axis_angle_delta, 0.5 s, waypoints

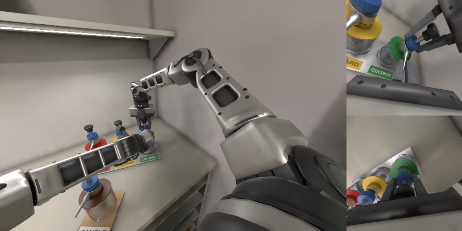R 552 -342 1024, 0 0 -100, -72 -69 0, 41. L 497 -308 998, 52 -66 -54, -39 -75 53, 6. Base. Head -48 29. Camera 101 -67 1369, 59 -65 -48, -74 -67 0

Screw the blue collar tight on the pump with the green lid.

right position: 0.0 0.0 0.0; rotation: 0.34 0.30 -0.89 0.2; gripper: 5.9
left position: -0.1 -0.1 0.0; rotation: -0.38 0.43 0.82 0.9; gripper: 3.0
